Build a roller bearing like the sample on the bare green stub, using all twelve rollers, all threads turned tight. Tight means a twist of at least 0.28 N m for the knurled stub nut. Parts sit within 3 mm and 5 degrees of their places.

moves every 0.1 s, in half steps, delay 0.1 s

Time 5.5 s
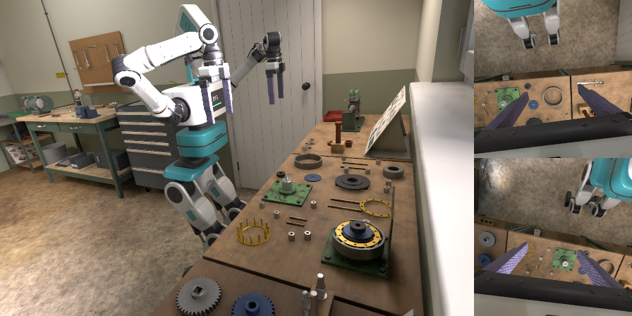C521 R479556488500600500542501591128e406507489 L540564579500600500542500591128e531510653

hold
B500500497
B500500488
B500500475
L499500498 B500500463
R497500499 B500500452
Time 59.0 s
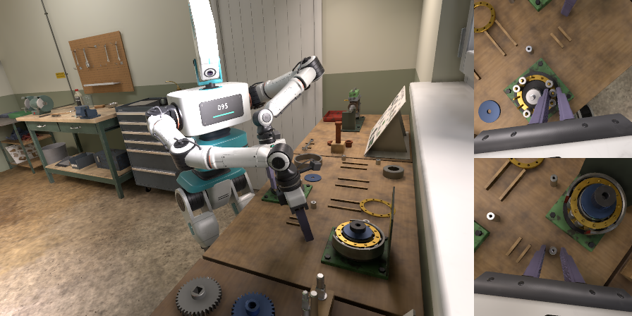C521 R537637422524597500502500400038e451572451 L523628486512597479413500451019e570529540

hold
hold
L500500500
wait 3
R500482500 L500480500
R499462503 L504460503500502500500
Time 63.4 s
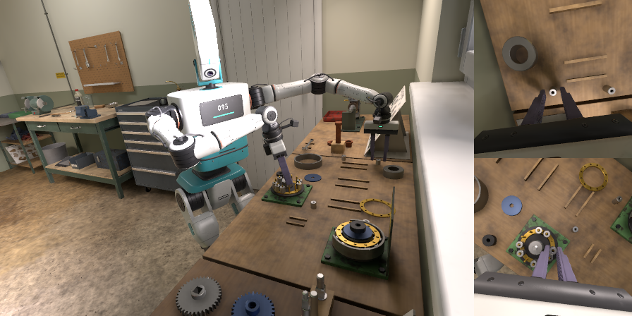C521 R534622481524597500499500400018e451570450 L644636538500600500412500548038e592552590

R500532500
R500520500
hold
hold
R500502500500500500510 L500500500500500500462
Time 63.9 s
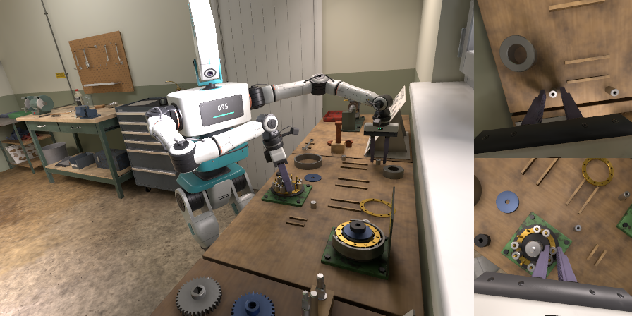C521 R534628481524597500500500400018e450573450 L644638538500600500412500548038e592552590

R500502500500500500508
hold
hold
hold
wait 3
R500478500 L500478500
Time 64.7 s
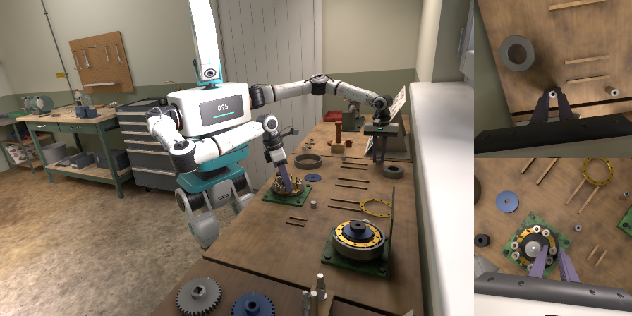C521 R534628481524597500499500400026e450574450 L644638538500600500412500548019e592552590

R496456497 L496456497
R472440485 L472438490
R443438469 L442436480
R414450452 L407452469
R396468443 L383476462501502502500
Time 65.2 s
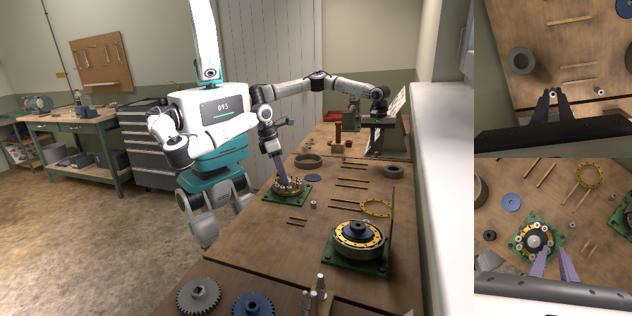C521 R528617477525597500499500400026e445568447 L638626536500600500412501548019e591548595

R389476438 L375488459501502502500e496490518
R389476438 L374488457e497484504
R393478441 L372488458e499484494
R403480447 L372488458501502502500e501484479
R425486460 L371488456e501480468
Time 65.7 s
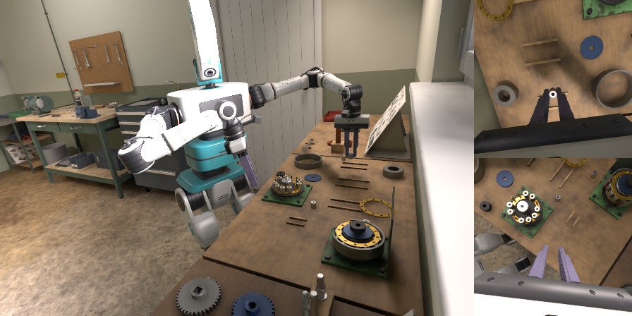C521 R499609462525597499499500400026e414566441 L605621526501600500413501549019e590545599

R450492474 L371488456e501476454
R477496487 L373488455e500474444
L374488457e496472432
R499500498 L372488458499502503500e492468423
L371488456e484466413
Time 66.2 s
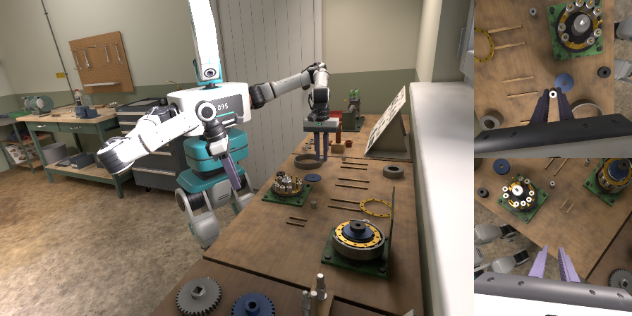C521 R487607455524597500499500400026e401565442 L571618514501600500413501549019e590538585

L371490456e477468404
L373492455e467470398
L379494457e462476400
L388496461499502503500e457480408
L414498473
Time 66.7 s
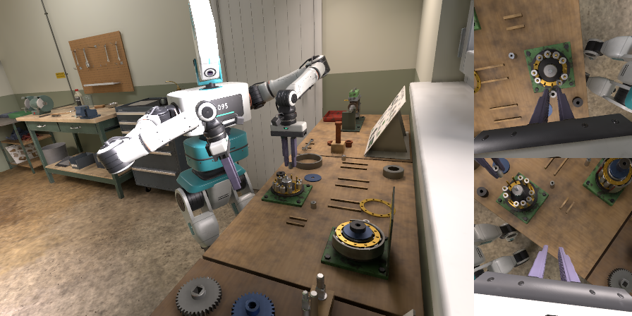C521 R487607455524597500499500400026e401565442 L537615503501600500413501550019e582529559

L442500480
L472500490
hold
hold
hold
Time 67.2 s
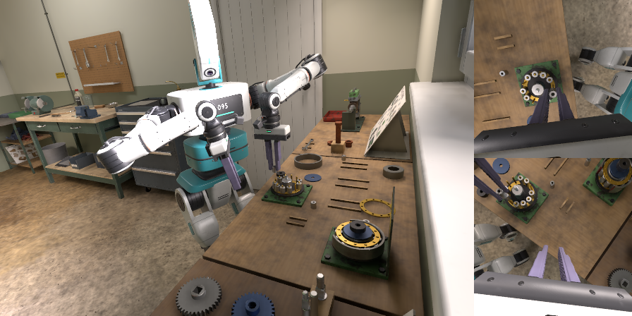C521 R487607455524597500499500400026e401565442 L523615499500600500414500551019e576527548

hold
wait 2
L501518497
L501534497
L499534498
L500526500
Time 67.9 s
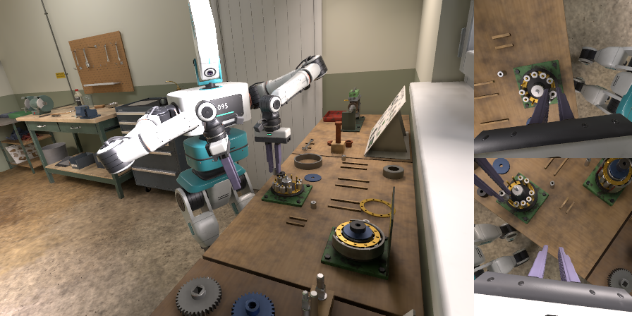C521 R487607455524597500499500400026e401565442 L523619498500600500414500551019e576529547

L500526500
L500530500
L500534500
L500534500
L500522500
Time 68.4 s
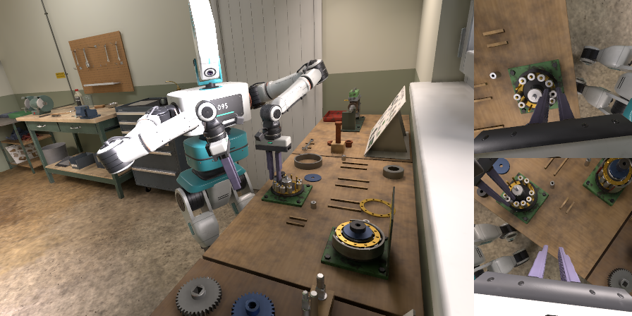C521 R487607455524597500499500400026e401565442 L523627499500600500414500551019e576533545

L502506499500500500510
L500500500500500500508
hold
hold
hold
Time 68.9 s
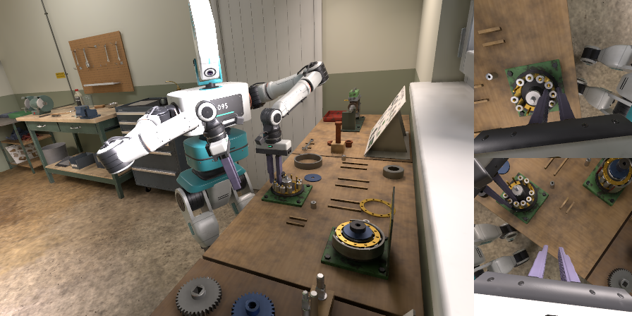C521 R487607455524597500499500400026e401565442 L523629499500600500414500551027e577535544

hold
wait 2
L500478500
L500452500e496472513
L501424497e495458521
L499408498
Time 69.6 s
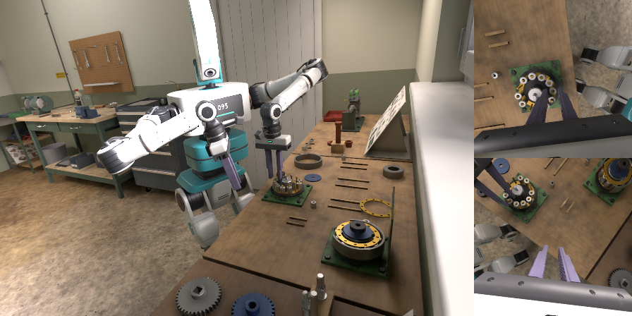C521 R487607455524597500499500400026e401565442 L523623499500600500414500551027e576532546

L500418500
L501444502
L500472500
hold
L500500500
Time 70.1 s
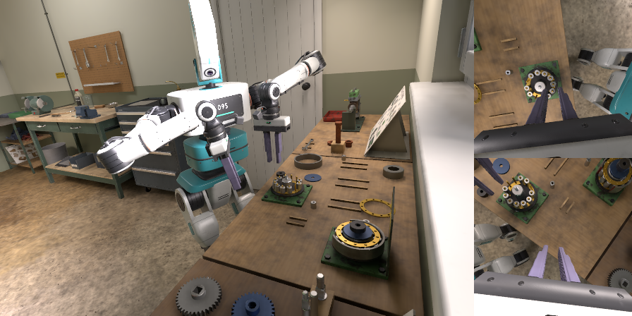C521 R487607455524597500499500400026e401565442 L523607498500600500414500551027e576524551

hold
B499500501
B499500508
B500500521
R503500501 B501500537
B500500551
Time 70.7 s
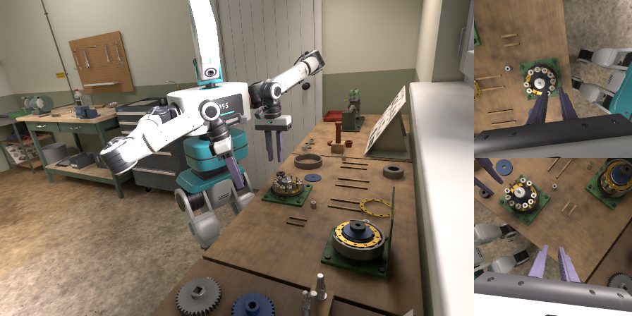C521 R491607457524597501504500400026e404565440 L526607501500600500412500547027e576524554

R503500501 L501500502 B500500561
B500500567
R501500502 L501500502 B500500570
B500500570
B500500566
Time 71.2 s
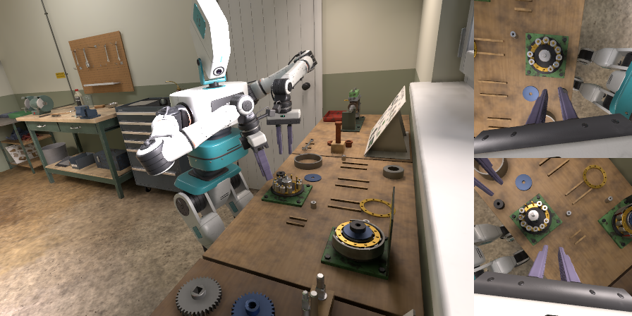C521 R516607468523597507528500404026e434565431 L539607520500600500403500525027e575524581

B500500559
B500500548
L499500498 B500500535
R499500498 B500500519
hold
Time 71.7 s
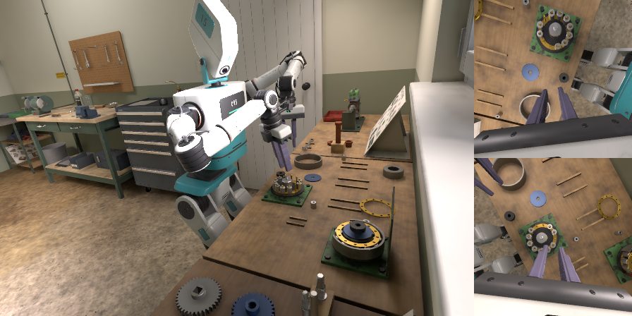C521 R532607481521597511545500411026e461565429 L545607536500600500400500506027e568524605

R498500496 L499500498
hold
hold
hold
R513512491505488493511 L514504506498486501511
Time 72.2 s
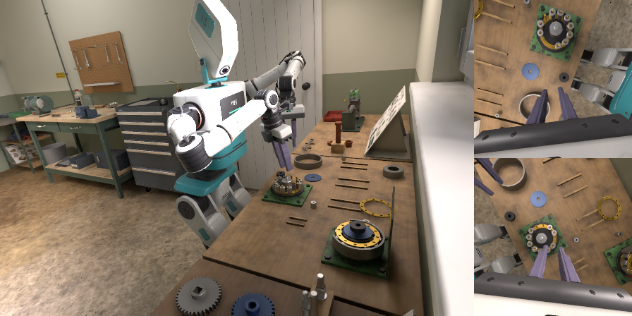C521 R532607480522597511545500411026e462565429 L545607535500600500400500506027e568524605

R529526478511476483500 L533510512496470500500
R549542463520460474500 L553516520491452500500
R562552454526448468500 L569520525487438498500
R568558449532446466500 L578522529488428495500
R565558451532450470500 L581522530490426494500e495508552
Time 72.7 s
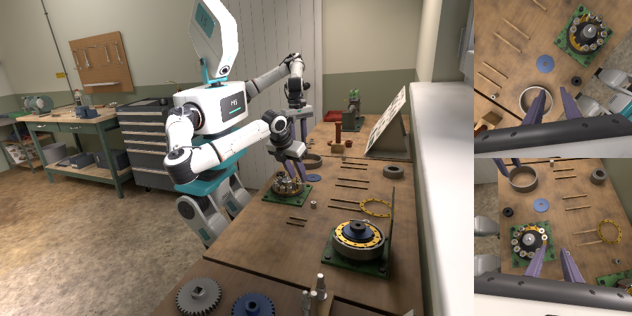C521 R544617472532588536572502431037e452572428 L558611540502600493406500466038e569527616

R549546461526462477500 L583524529489426492500e494506544
R533530476517474485500 L584524531490426489500e495506534
R516516492507486492500 L582522532492426488500
L581522530494426488500
R500500500500500500500 L581524530495424487500
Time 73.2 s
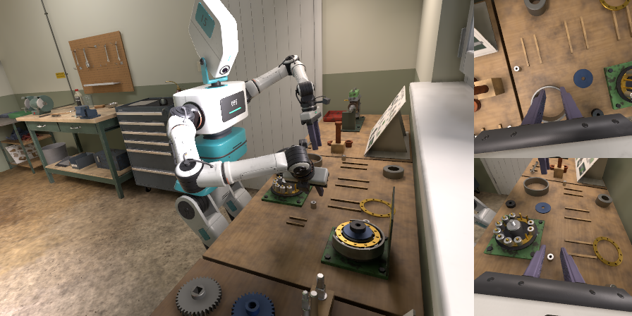C521 R553626465532574559588500453037e457582432 L580617548517598490450500413038e568529627

L581522530497424486500
L583522529500426487500
L581522530502426486500e515524472
L580522528502428486500e516526465
L573522528502432487500e512516458
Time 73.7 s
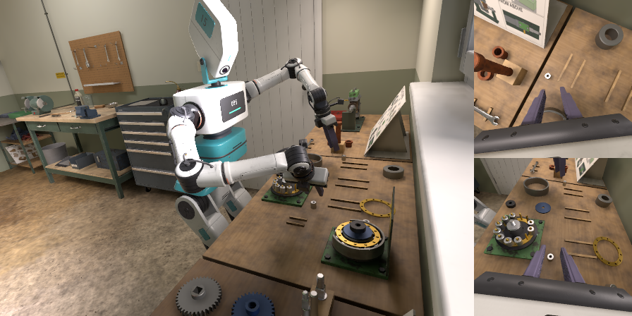C521 R553626465532574559588500452037e457582432 L603623556530595506519500402038e570533623

L556516521503448489500
L537510515503466494500
L519504506503482496500
L505502502
hold
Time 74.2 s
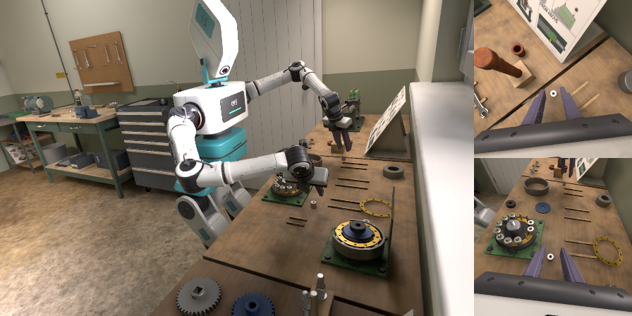C521 R553626465532574559588500452037e457582432 L614627560531593520552501415038e572537614

hold
hold
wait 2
R496522502
R497542504
R496548502
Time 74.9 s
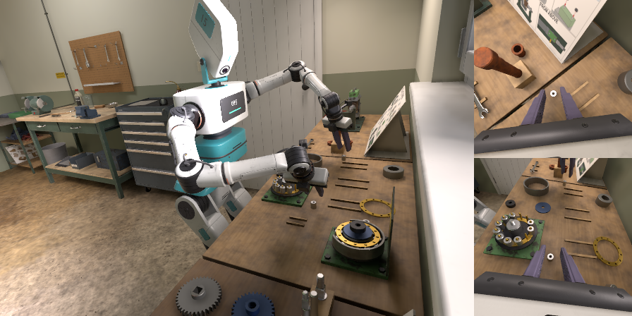C521 R553627465532574559588500452037e457582432 L614626561532593520552500415038e572537614

R500540500
R500526500
hold
hold
R500500500500500500462
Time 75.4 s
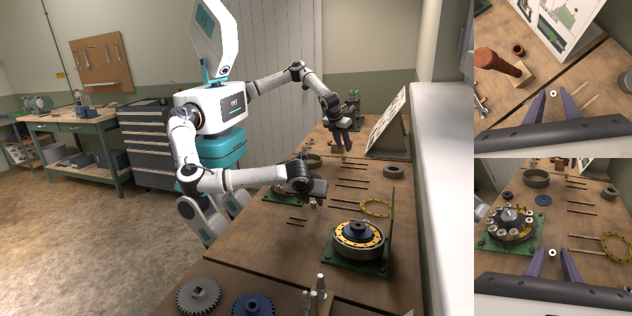C521 R553636465532574559588500452037e457586433 L614626560532593520552500415038e572537614

hold
hold
hold
hold
hold
R500484500
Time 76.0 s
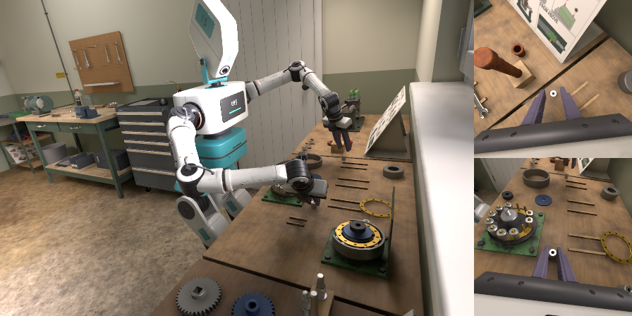C521 R553636465532574559588500452018e457586433 L614626560532593520552500415038e572537614

R498464501500502500500
R497442506500506500500
R491428514500512500500
R478428532500530500500
R466440552500548500500
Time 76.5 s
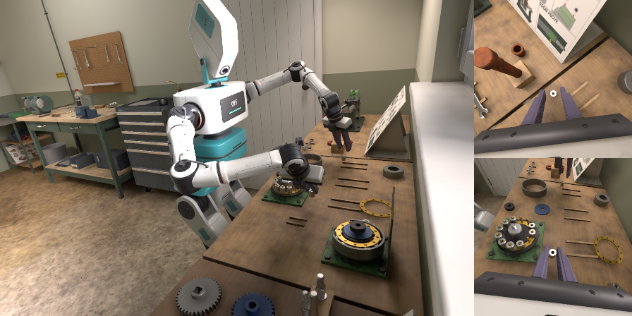C521 R551622467537575556584500445018e454582431 L614627560532593520552500415038e572537614

R460456561500554500500
R460470561503552501500
R469480550504540500500
R480488535504528500500
R490494516503514501500
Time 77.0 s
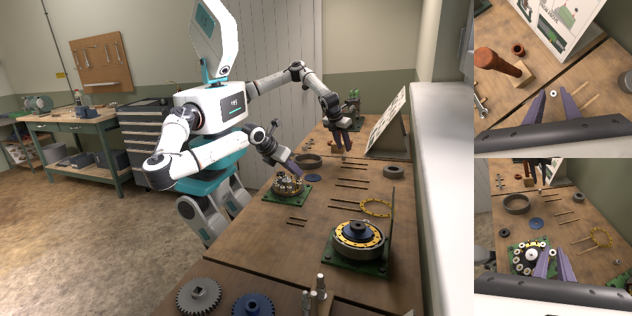C521 R542613482558574535552499415018e436575428 L614626561532593520552500415038e572537614

R497498506
hold
hold
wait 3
R499520498 L498520501
R499538498 L497542504
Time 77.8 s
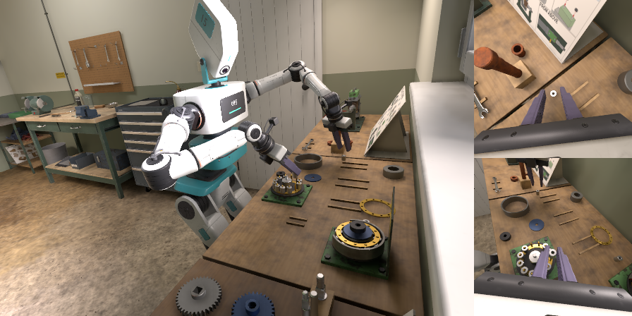C521 R541612483559574533549500413018e436575428 L614626560532593520552500415038e572537614

R499536498 L497548504e507530501
R500526500 L498540501e507534505
R500526500498500501500 L498524501499500498500e505524504
R500532500
R499534498
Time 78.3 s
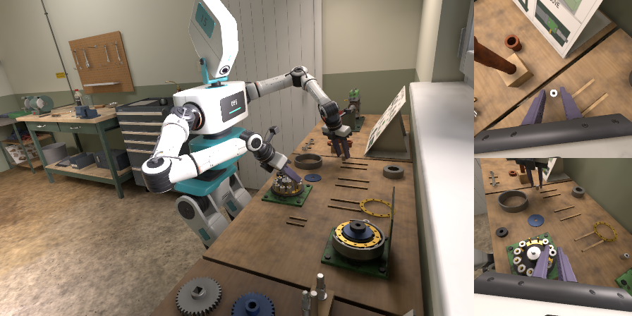C521 R541621483558574533549500413018e435577428 L613636561532593520552500415038e574543614

R499532498
R500522500
hold
hold
R499504498501500502510 L502502499500500500462
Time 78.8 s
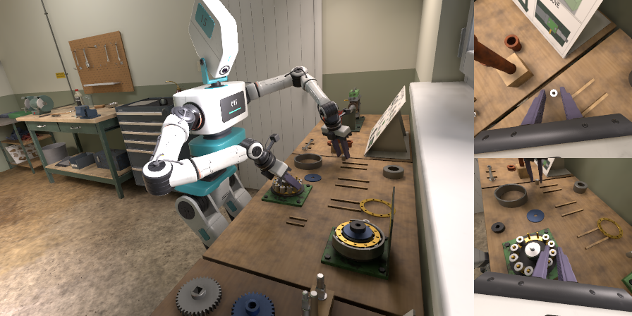C521 R541627483558574533549500413018e434579429 L613636561532593519552500415038e574543614

R499504498501500502508
L500500500
hold
hold
hold
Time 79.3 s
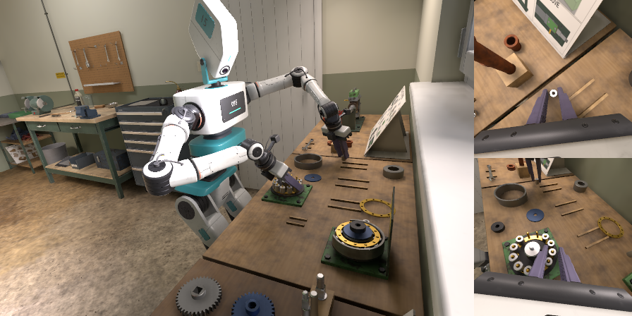C521 R541628483558574533549500413026e434579429 L613636561532593519552500415019e574544614

hold
hold
R500478500e503486496 L500480500
R503456496500502500500 L496460497500502500500
R519448476497510504500 L483440484500512500500
R539456450496520509511 L465434467500524500500
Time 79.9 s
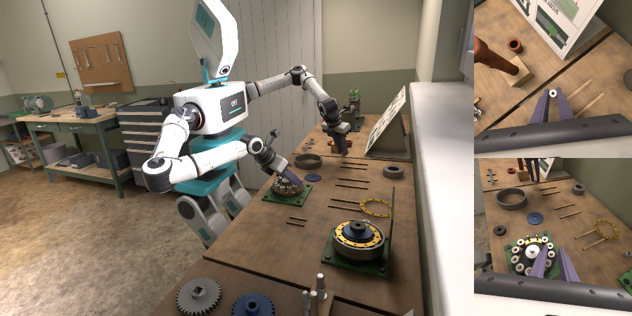C521 R542622482558575532548500412026e435577428 L612631560533593519551500414019e573541615

R563482422494530514500 L441450443501540502500
R580508402493538517500 L417474423501554502500
R584522393494542519500 L408486415500562500500e496478471
R584522393494544519500 L406486414500564500500e496478466
R584522393496544518500 L405486412499564503500e496484462
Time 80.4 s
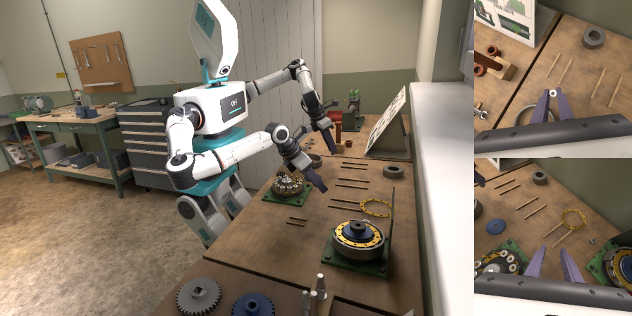C521 R561620458553584511518501402037e452577429 L593621542538592503507500400019e572534612

R583522396496542518500 L405486412499564503500e495490455
R577520401498540517500 L407486413498562501500e494490454
R569518412498536514500 L408486415498562501500e492492450
R553516432499528512500 L406484414499562503500e491494448
R536512452499518507500 L405486412499564503500e489498445
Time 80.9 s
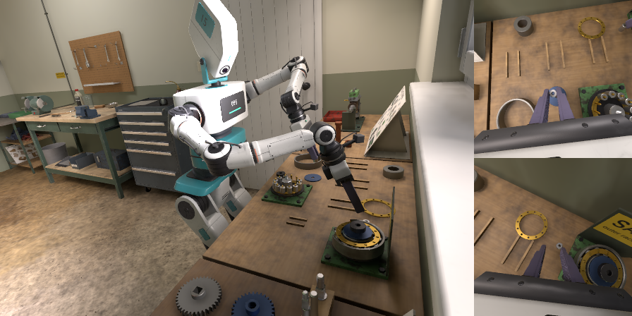C521 R581625433539592494482501402037e478574438 L567617519533593481450500414019e570531600

R520506474496510502500 L411486415498562501500
R506502490497504499500 L417486423498556501500
L437490443498542501500
L458494463500526500500
L481496481498514501500
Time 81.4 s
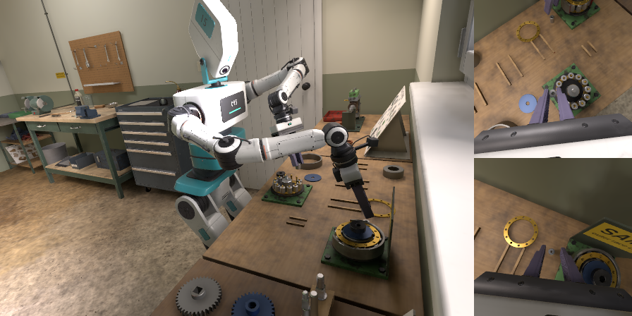C521 R584626428536593491476500403037e486572443 L546614500520593469415500447019e567531586

L495498494
L500500500
hold
hold
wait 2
R497520504 L503518501
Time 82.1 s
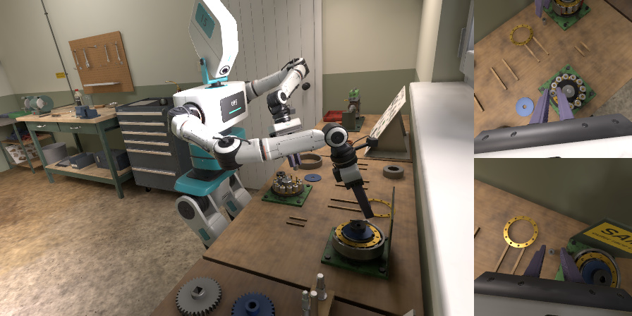C521 R584627428536593491476500403037e486572442 L544613498518593467413499451019e567532584

R496542505 L504536503502500499500
R496548502 L503536501
R498540501 L502526499
R499522503 L500526500
L500530500e501510493
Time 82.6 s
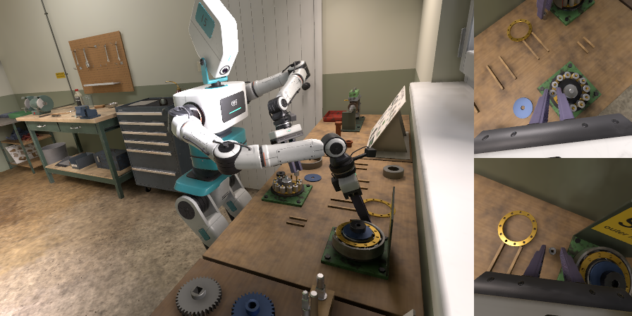C521 R584635429536593491476500403037e485576443 L545620498518593468413500451019e567535583

R500500500 L501534502e500510491
L501532502
L501522502
hold
hold
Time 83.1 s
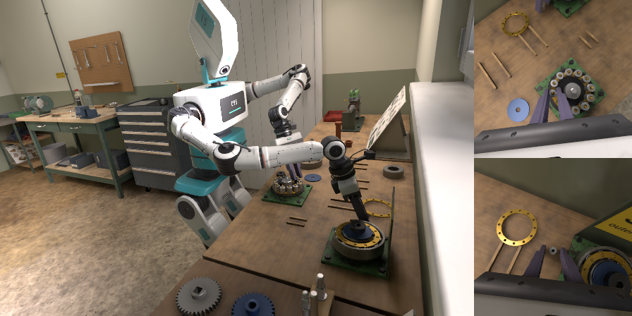C521 R583636429536593491476500403037e484576443 L545628498518593468413500451019e568538581

hold
R500500500500500500462 L500502500500500500510
L500502500500500500508
hold
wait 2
L500498500
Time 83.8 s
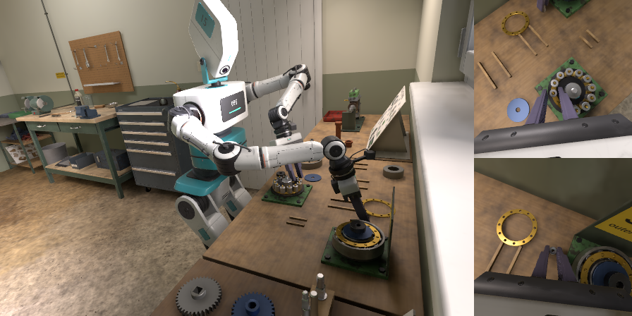C521 R583636429536593491476500403019e484576443 L545628498518593468413500451027e568538581

hold
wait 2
L500482500
R500498500 L504462500
R500482500 L523446501499498498500
R499462503 L549444504499496498540
